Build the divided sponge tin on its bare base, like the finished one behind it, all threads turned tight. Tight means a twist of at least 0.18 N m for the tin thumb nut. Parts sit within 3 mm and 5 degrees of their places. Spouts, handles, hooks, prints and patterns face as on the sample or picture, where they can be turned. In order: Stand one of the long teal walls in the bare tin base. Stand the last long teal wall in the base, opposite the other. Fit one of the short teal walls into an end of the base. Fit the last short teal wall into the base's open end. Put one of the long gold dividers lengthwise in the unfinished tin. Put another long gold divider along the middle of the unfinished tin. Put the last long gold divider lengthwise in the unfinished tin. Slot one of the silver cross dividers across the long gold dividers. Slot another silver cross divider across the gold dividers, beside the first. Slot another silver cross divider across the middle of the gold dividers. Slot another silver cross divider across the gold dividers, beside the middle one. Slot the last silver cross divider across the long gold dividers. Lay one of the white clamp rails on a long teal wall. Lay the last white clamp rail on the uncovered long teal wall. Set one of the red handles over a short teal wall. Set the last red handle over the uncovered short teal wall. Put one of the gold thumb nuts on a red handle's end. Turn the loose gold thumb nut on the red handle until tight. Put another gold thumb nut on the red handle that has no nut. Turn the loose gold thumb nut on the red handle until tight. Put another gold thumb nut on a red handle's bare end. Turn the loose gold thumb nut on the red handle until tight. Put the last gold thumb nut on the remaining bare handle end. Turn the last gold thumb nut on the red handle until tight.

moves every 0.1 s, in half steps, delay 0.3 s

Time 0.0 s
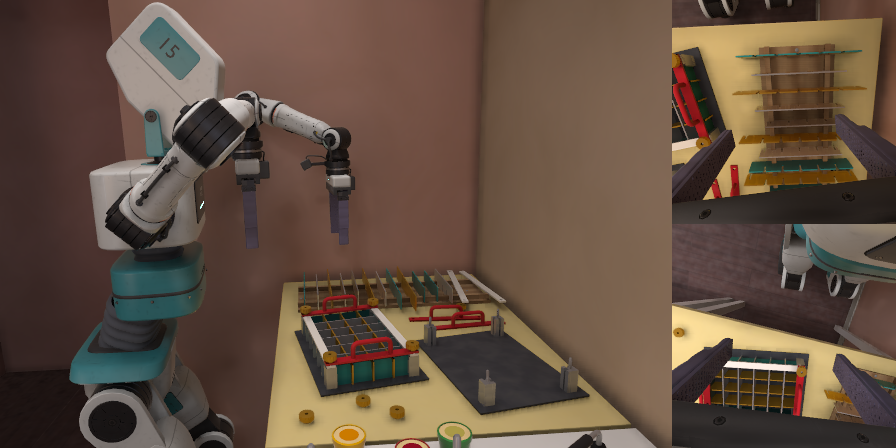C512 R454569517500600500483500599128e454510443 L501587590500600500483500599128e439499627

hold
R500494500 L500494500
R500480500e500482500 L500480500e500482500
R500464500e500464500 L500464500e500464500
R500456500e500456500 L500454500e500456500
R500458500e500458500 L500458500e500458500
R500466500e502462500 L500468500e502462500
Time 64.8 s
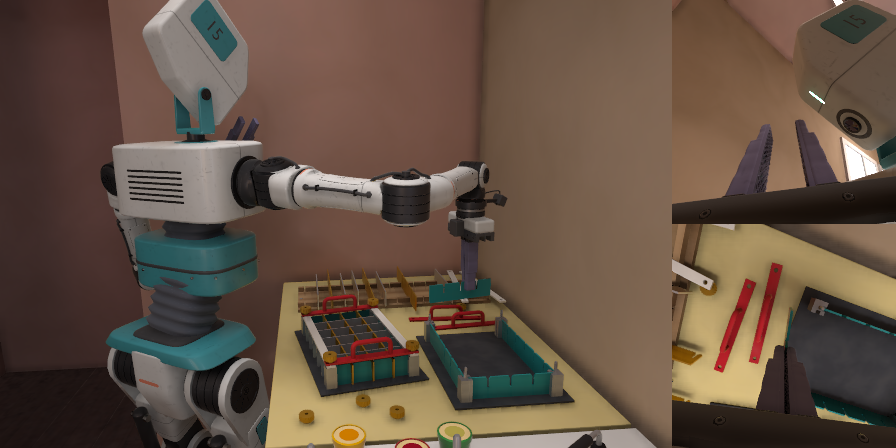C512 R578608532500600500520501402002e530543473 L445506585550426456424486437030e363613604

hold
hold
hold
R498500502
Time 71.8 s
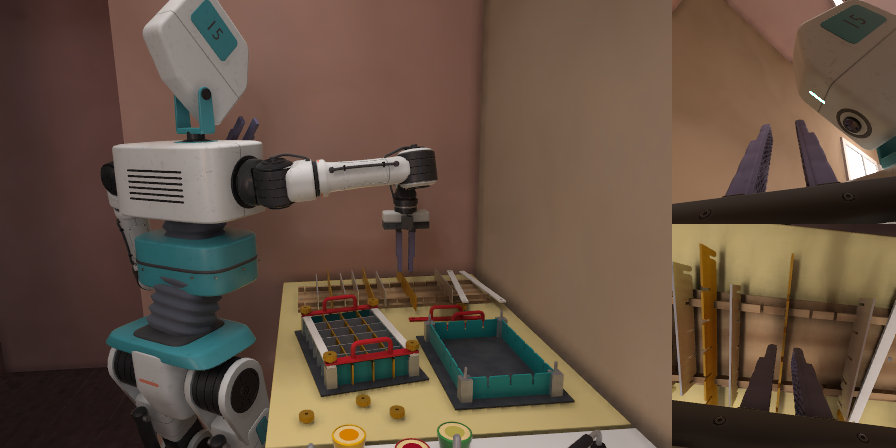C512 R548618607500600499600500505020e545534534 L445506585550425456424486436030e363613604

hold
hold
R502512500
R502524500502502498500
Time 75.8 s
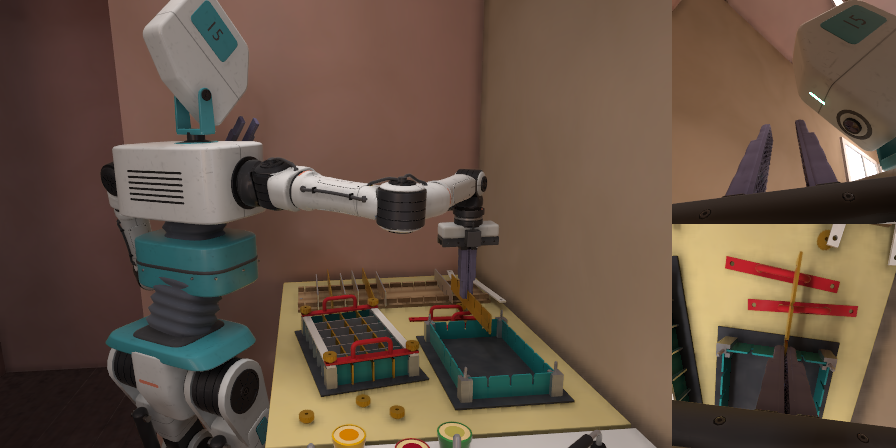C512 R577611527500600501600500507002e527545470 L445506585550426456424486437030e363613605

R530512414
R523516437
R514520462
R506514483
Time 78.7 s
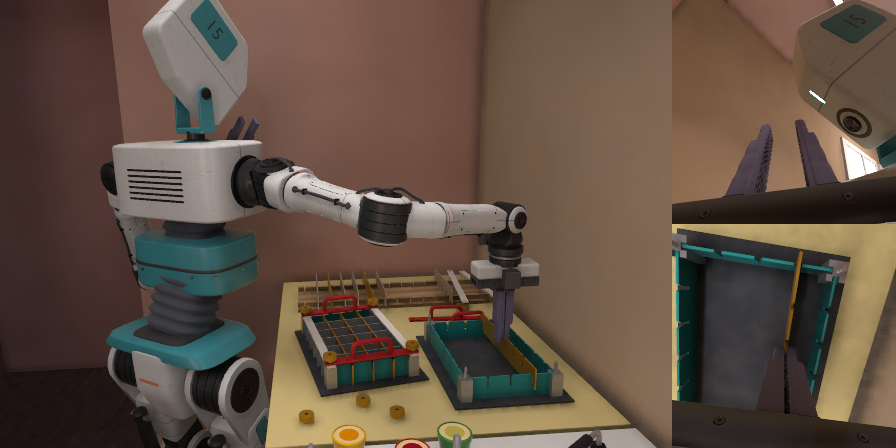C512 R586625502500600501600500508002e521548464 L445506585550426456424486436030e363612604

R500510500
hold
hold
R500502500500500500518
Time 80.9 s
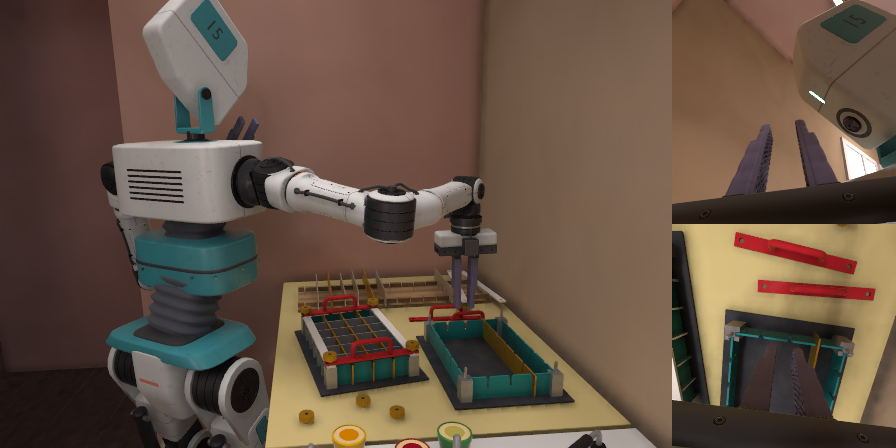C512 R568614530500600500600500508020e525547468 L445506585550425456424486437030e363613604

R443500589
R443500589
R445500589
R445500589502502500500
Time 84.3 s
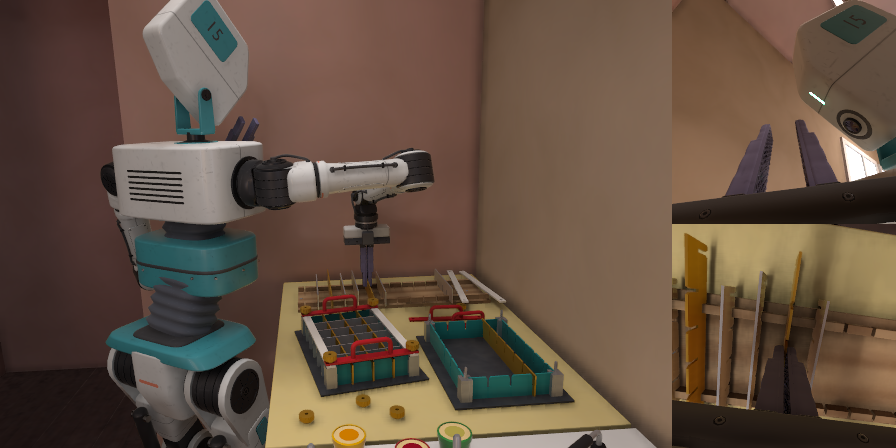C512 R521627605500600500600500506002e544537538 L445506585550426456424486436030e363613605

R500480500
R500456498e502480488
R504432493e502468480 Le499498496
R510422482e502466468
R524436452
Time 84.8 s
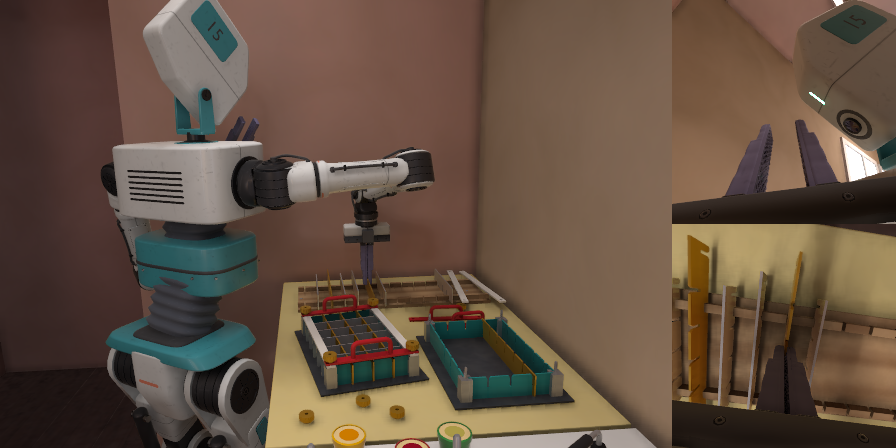C512 R521623605500600500600500506002e544535536 L445506585550425456424486436030e362612604

R539456426
R547474409
R550486406
R550492406
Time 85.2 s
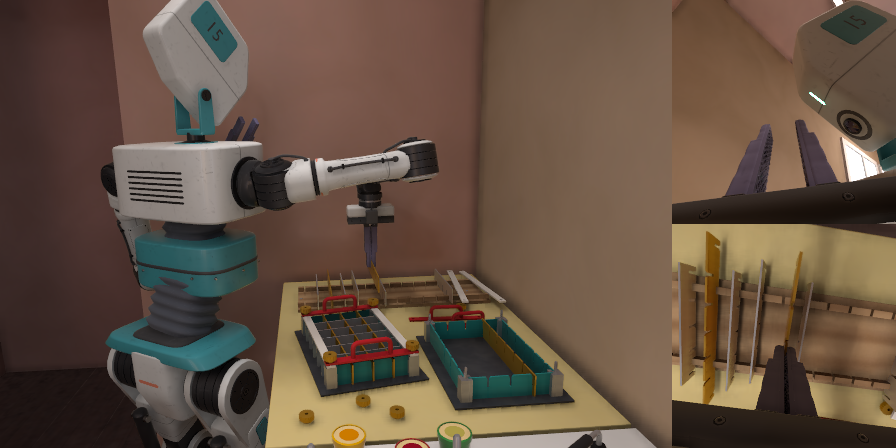C512 R526609595500600501600500506002e546530523 L445506585550426456424486437030e363613605

R550496406
R550498406498498500500
R550500406
R550500406
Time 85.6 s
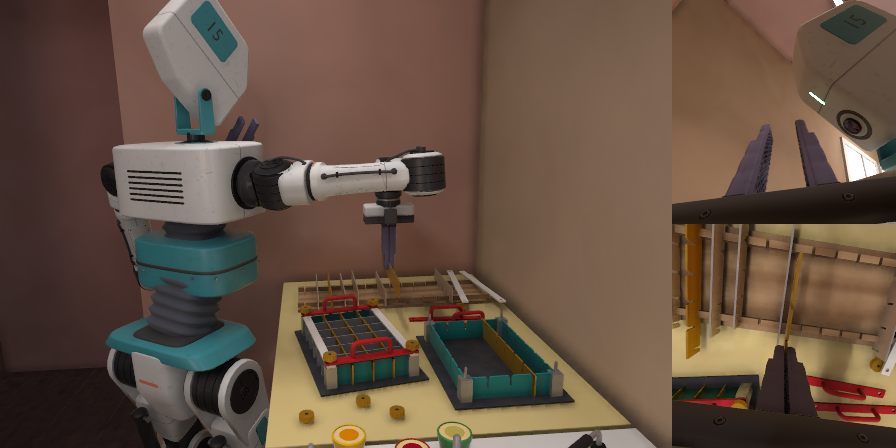C512 R537607575500600501600500506002e543536499 L445506585550426456424486437030e363613605

R550500406
R550500406
R550500404
R550500406e451530441
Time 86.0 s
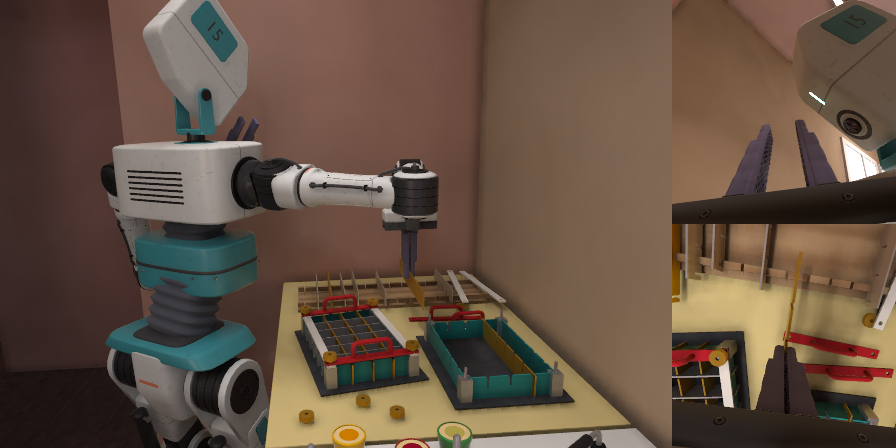C512 R547607554500600501600500507002e534543480 L445506585550426456424486437030e363613605

R550500406e454532454
R550502406
R548504406
R548506406
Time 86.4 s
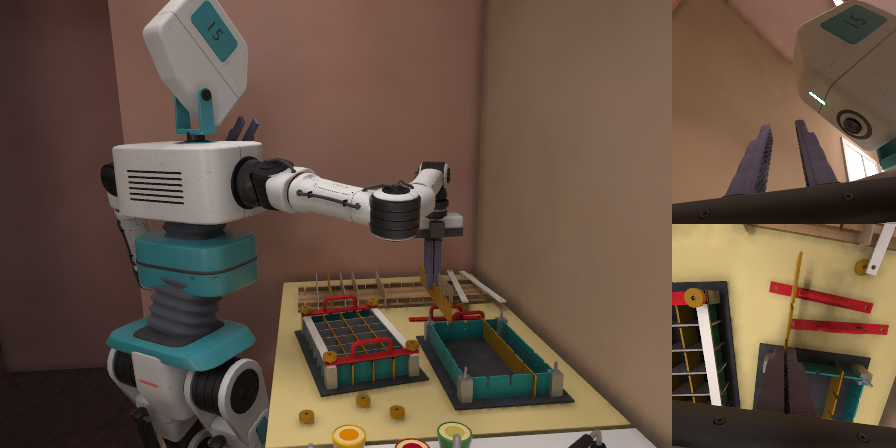C512 R558607533500600501600500507002e524549467 L445506585550426456424486437030e363613604

R549510408e473512480
R546518413
R540526424
R529530449
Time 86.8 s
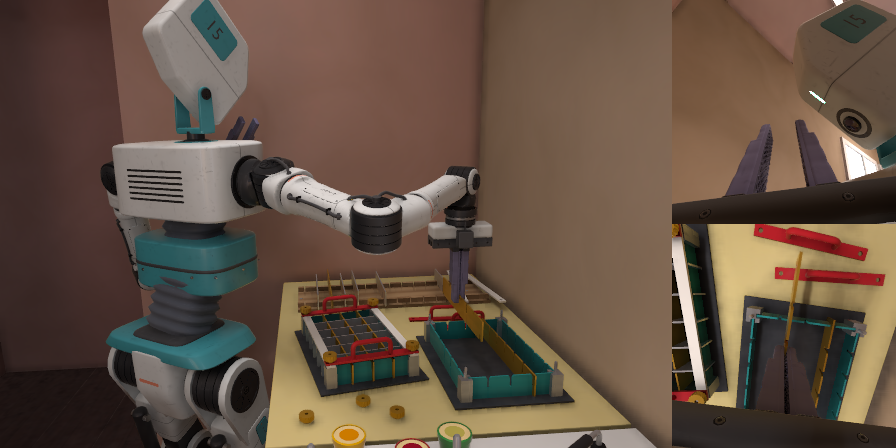C512 R569608513500600501600500507002e516552460 L445506585550426456424486436030e363613604

R516532473
R506520491
hold
hold
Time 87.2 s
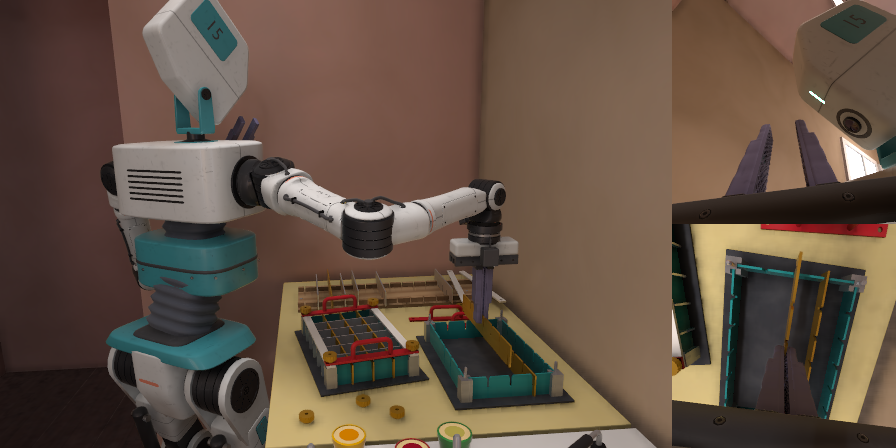C512 R575615501500600500600500507002e513552458 L445506585550426456424486436030e363613604

hold
hold
R500502502500498500500
R500504502
R500506500e502506502
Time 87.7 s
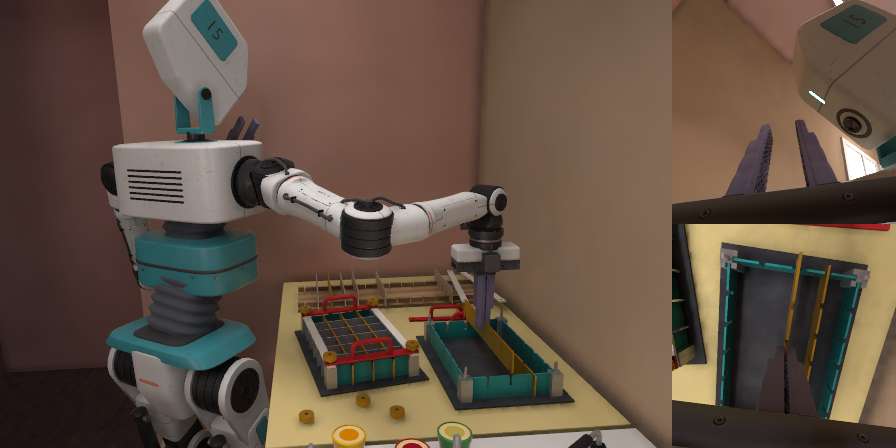C512 R575615500500600500600500507002e513552458 L445506585550426456424486436030e363613604

R500510500e502506502
R500512500e502506502
R500510500
R500510500
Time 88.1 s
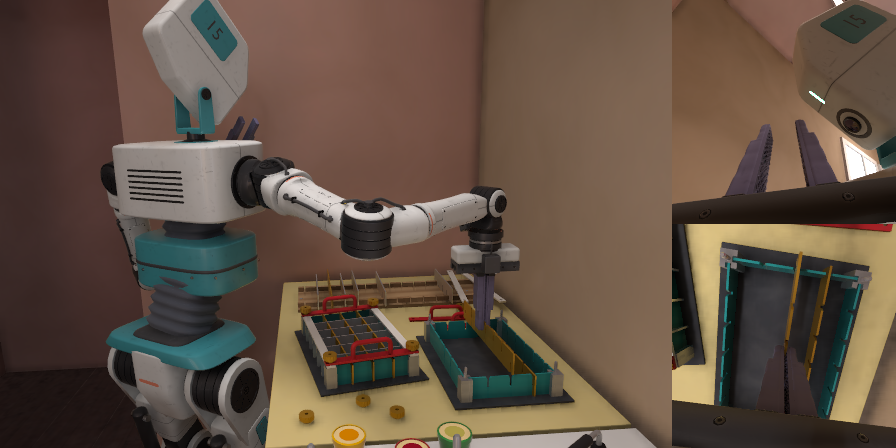C512 R575617501500600500600500508002e513553458 L445506585550426456424486436030e363613604

R498510500
R500510500
R500510500
R500512500
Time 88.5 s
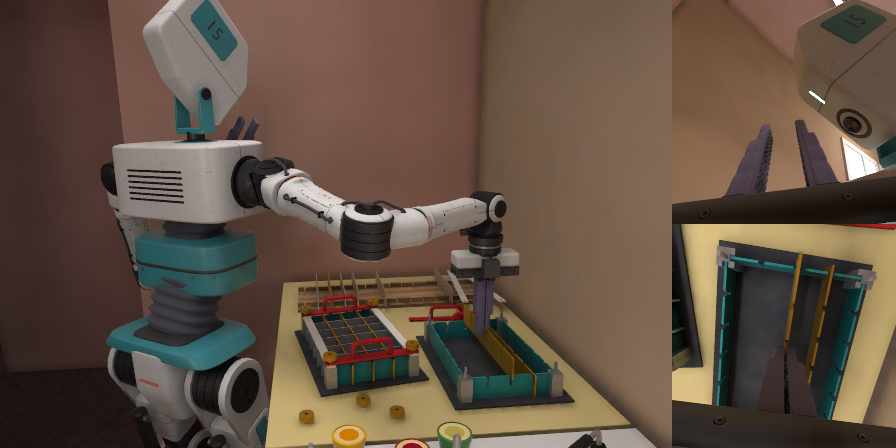C512 R575619501500600500600500508002e513553458 L445506585550426456424486436030e363613604

R500512500
R500510500
R500510500
R500510500
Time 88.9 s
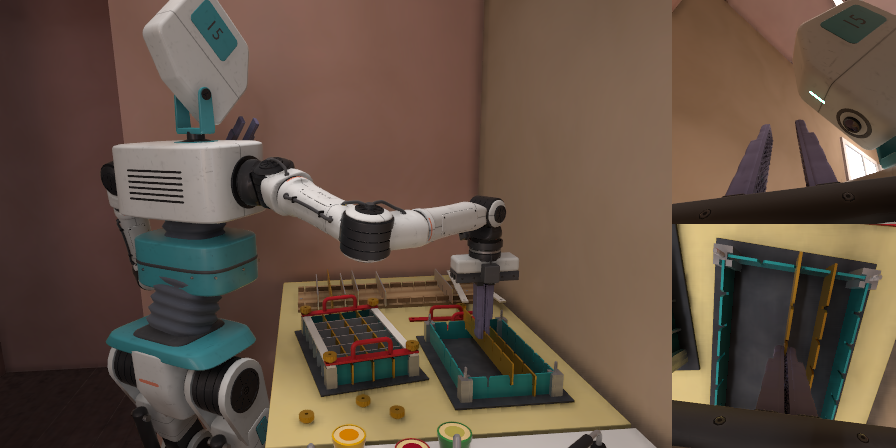C512 R575622501500600500600500508002e513553458 L445506585550426456424486436030e363613604

R500510500
R500510500
R500510500
R500510500
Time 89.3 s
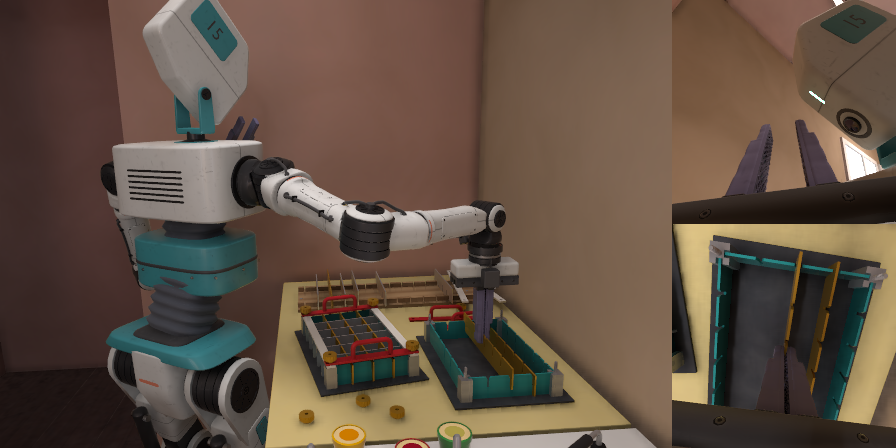C512 R575624501500600500600500508002e513553458 L445506585550426456424486436030e363613604

R500512500
R500512500
R500510500
hold
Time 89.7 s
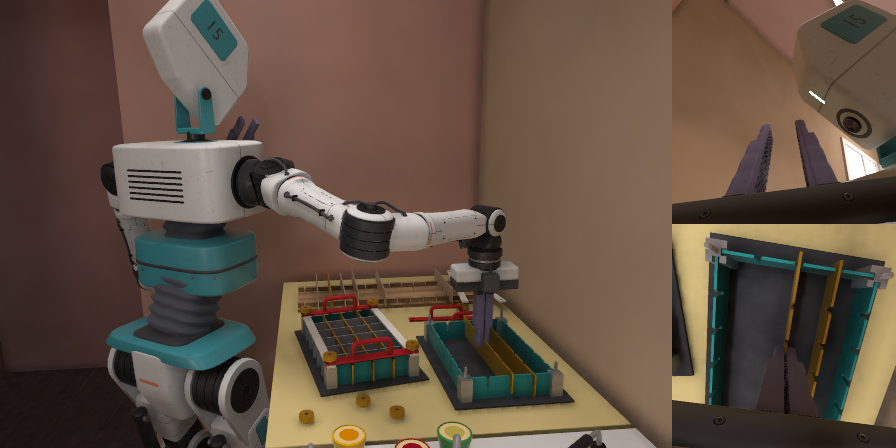C512 R575627501500600500600500508002e513553459 L445506585550426456424486436030e363613604

R500500500
hold
hold
hold
hold
hold
R500500500500500500518
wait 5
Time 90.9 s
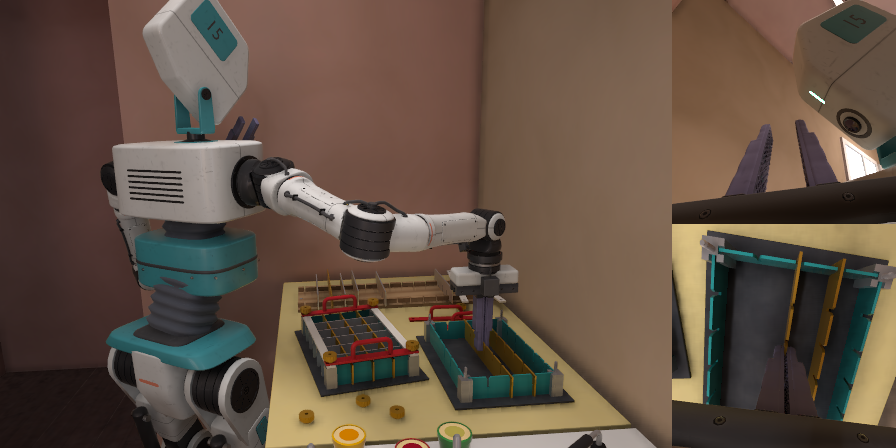C512 R575628501500600500600500508002e513553459 L445506585550425456424486437030e363613604

hold
R500488498
R500468500
R489454512
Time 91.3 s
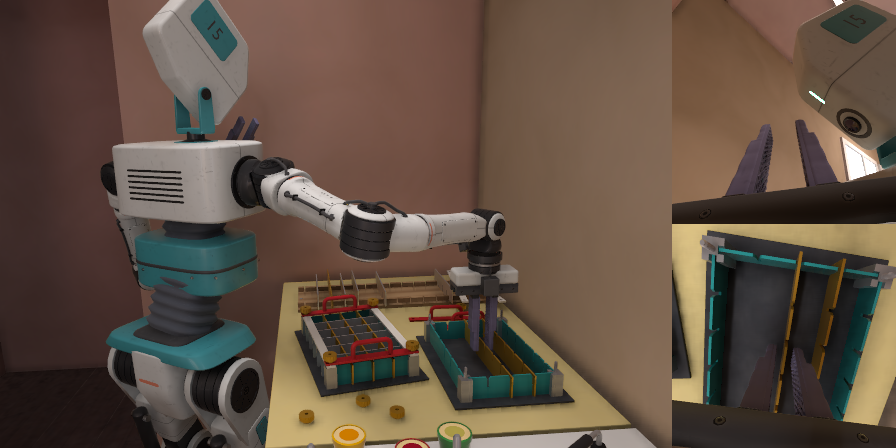C512 R575628501500600500600500508020e513553459 L445506585550425456424486437030e363613604

R473446531
R457454552e500500500
R445470570e507502506
R439482579e513500509
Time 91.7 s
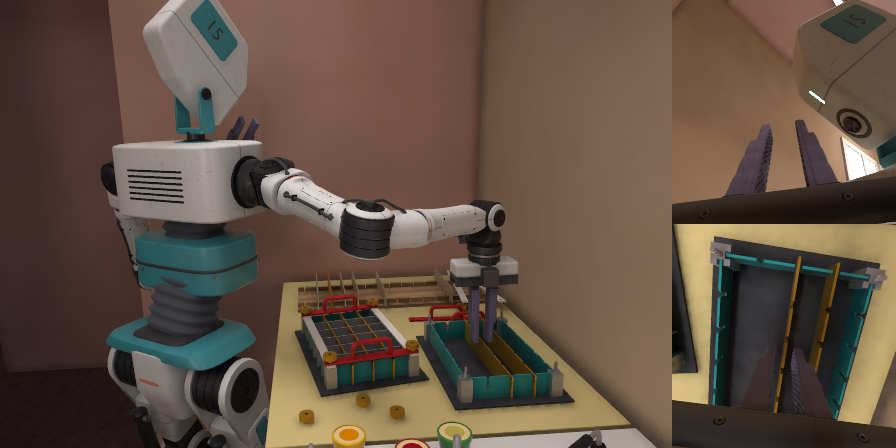C512 R574620502500600500600500508020e513551458 L445506585550425456424486437030e363613604

R435490581e518500514
R435494581
R435496581
R435500581
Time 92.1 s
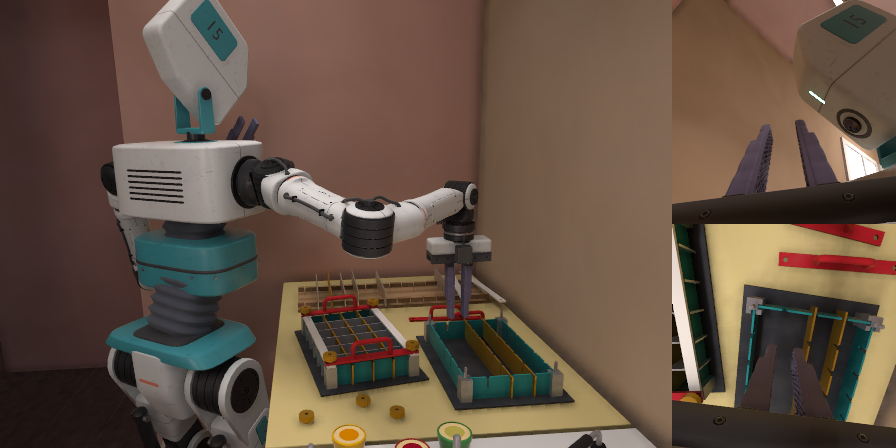C512 R562614518501600500600499508020e515552460 L445506585550425456424486437030e363613604

R437500581e542486535
R437500581e546488544
R435500581e550484555
R435500581
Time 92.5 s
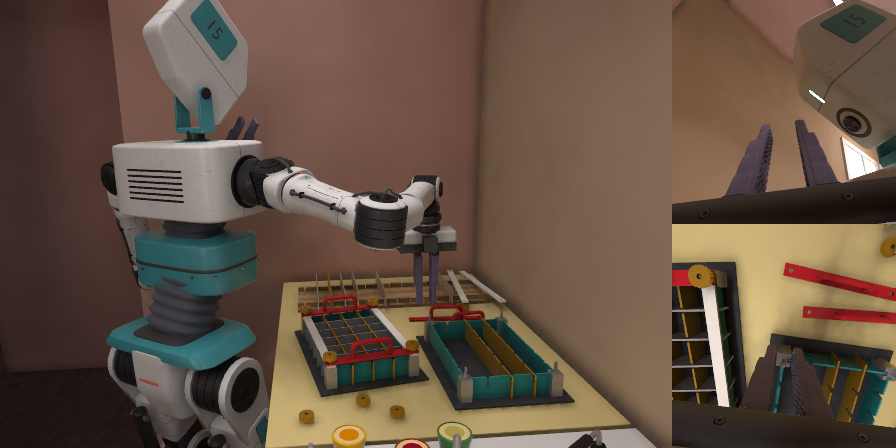C512 R547614535501600499600499508020e523548466 L445506585550425456424486436030e363613604

R435500581502502502500
R435500581
R437500581
R437500581
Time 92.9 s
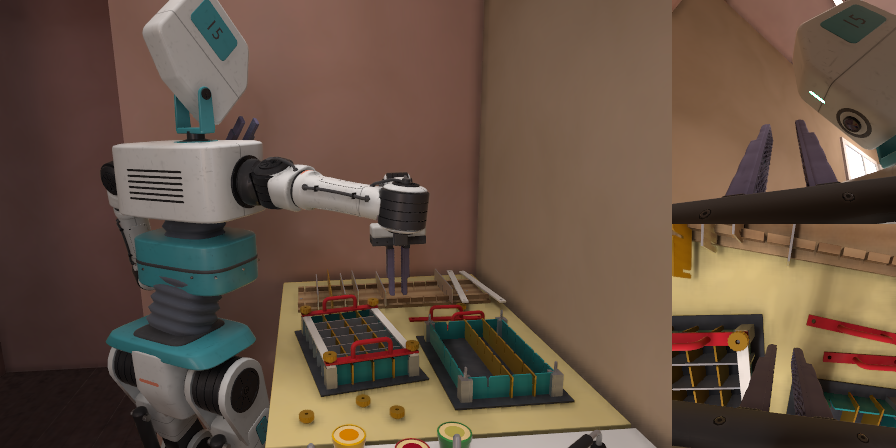C512 R533614553501600500600499508020e535542481 L445506585550425456424486436030e363612604

R435500581
R435500581
R437500581e511468617
R437502581
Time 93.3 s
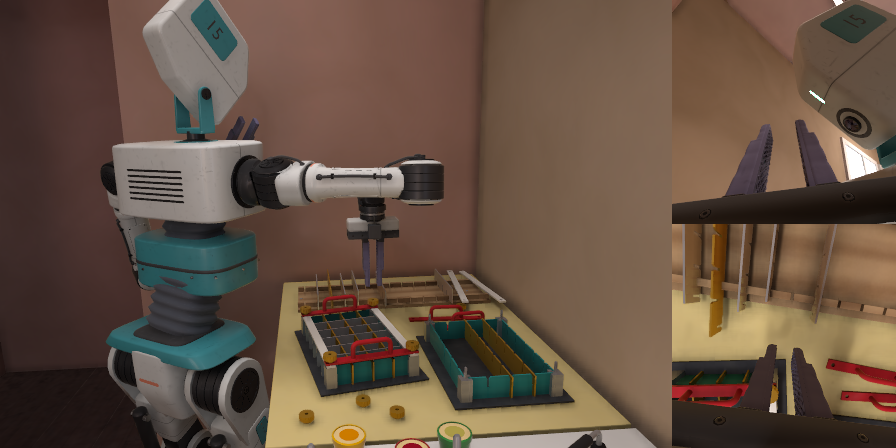C512 R519614571500600500600500507020e544534504 L445506585550425456424486436030e363612604

R437504581
R437508577
R443510572
R456516554
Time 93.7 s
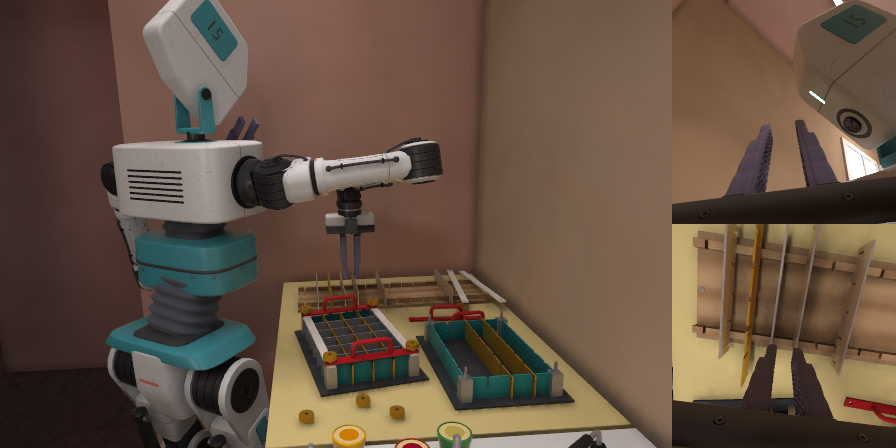C512 R505614588500600500600500507020e545529531 L445506585550425456424486437030e363613604

R473524531
R489520516
hold
hold
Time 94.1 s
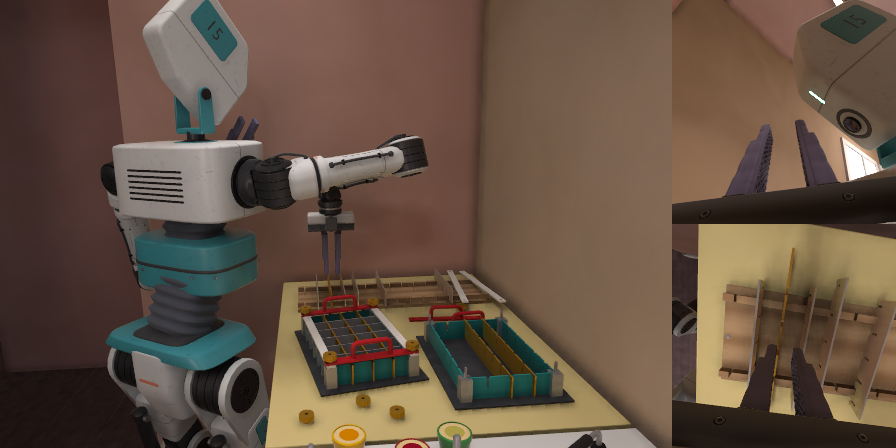C512 R494617602500600499600500507020e541530548 L445506585550425456424486437030e363613604

hold
hold
R502512500e497498505
R502524500500502500500
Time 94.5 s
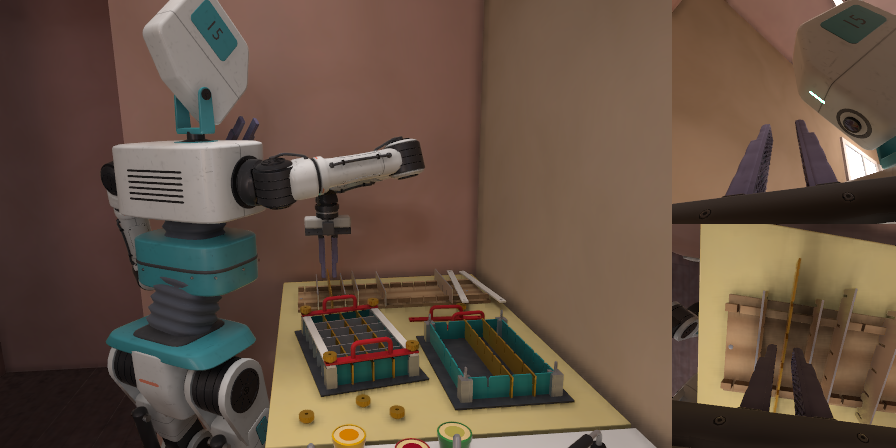C512 R493619603500600500600500507020e540530549 L445506585550425456424486437030e363613604

R502530500
R500532500
R500526500
R500518500
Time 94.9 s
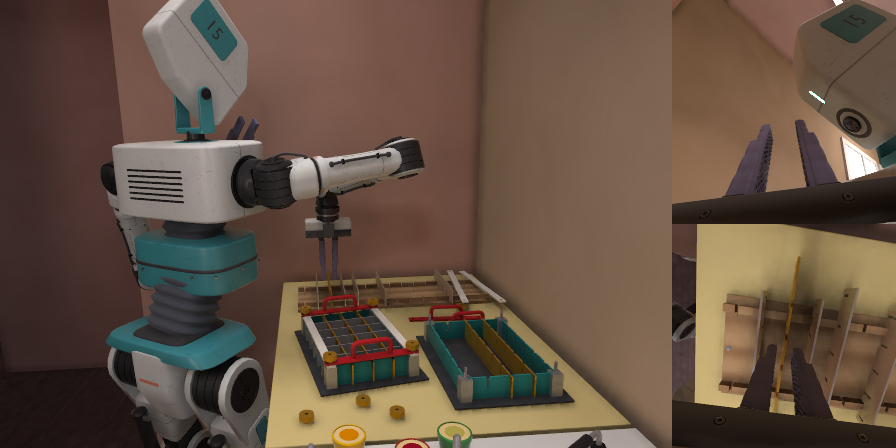C512 R493622603500600500600500506020e540532549 L445506585550426456424486436030e363612604

hold
R500502500
hold
R500500500500500500480
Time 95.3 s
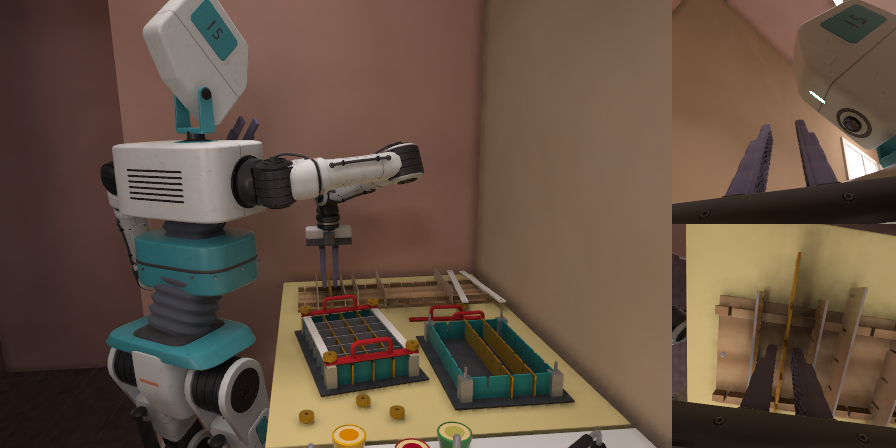C512 R493627603500600500600500506020e540534550 L445506585550426456424486436030e363612604

hold
hold
hold
hold
hold
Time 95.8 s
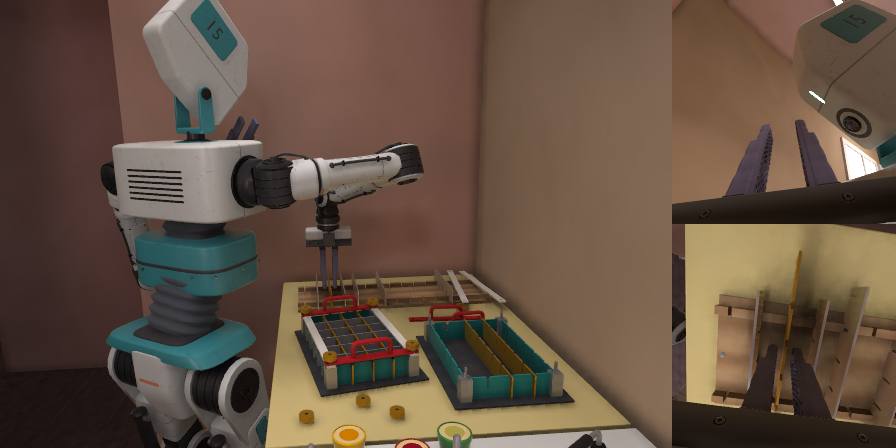C512 R493627603500600500600500506002e540534550 L445506585550426456424486437030e363612604

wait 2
R500478500
R500454500
R502428498
R506410491
R520410471
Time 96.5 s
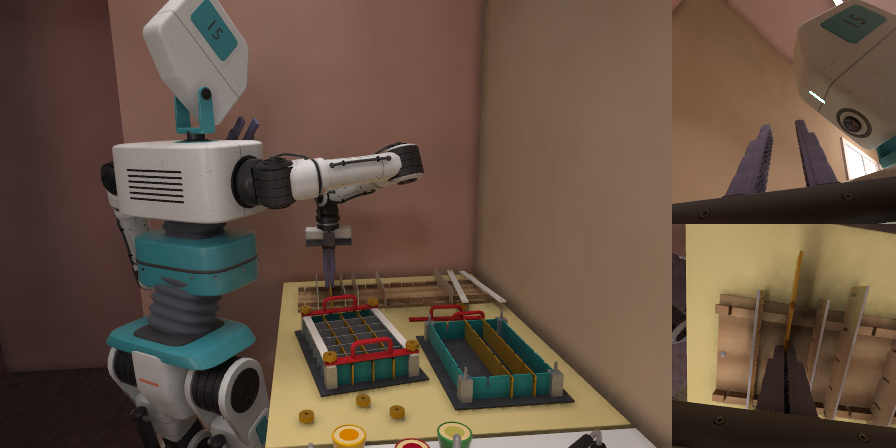C512 R493624603500600500600500506002e540532549 L445506585550425456424486437030e363612604

R535424446e515468424
R550452426
R558476416
R563492411
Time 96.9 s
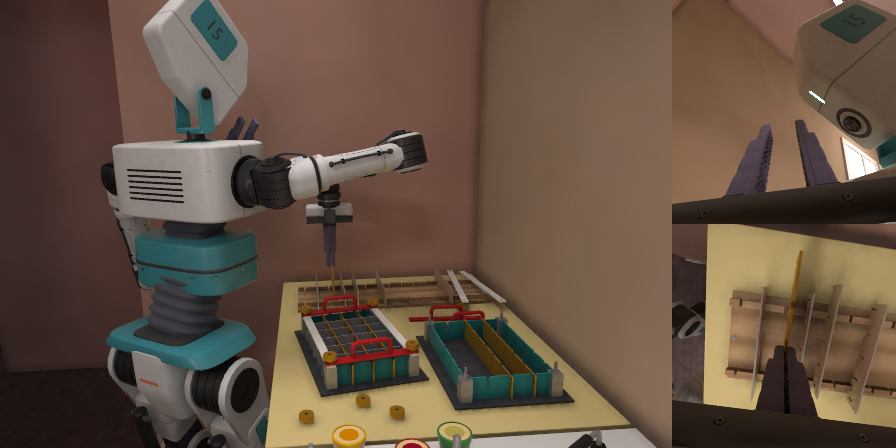C512 R496606599500600501600500506002e543524538 L445506585550425456424486437030e363612604

R563498409
R563500409
R563502409
R563502409498498498500
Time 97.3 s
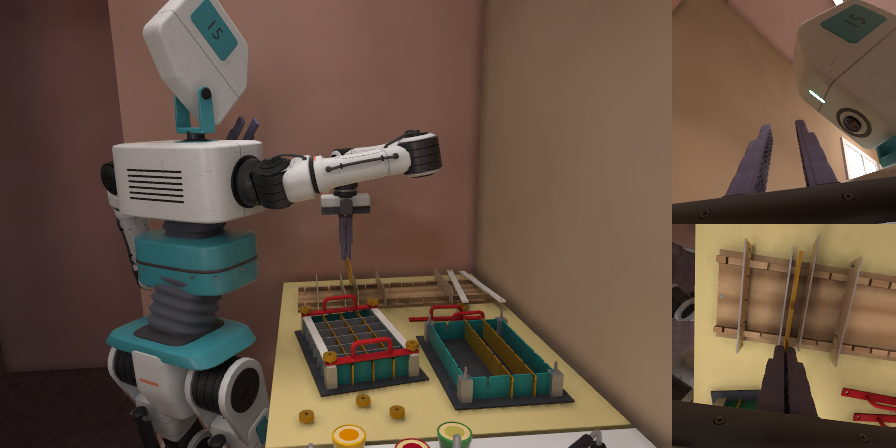C512 R509601581499600501600501506002e545529510 L445506585550426456424486437030e362612604

R563500409
R565500409e444558403
R565500409e440556414
R563502409e437548426
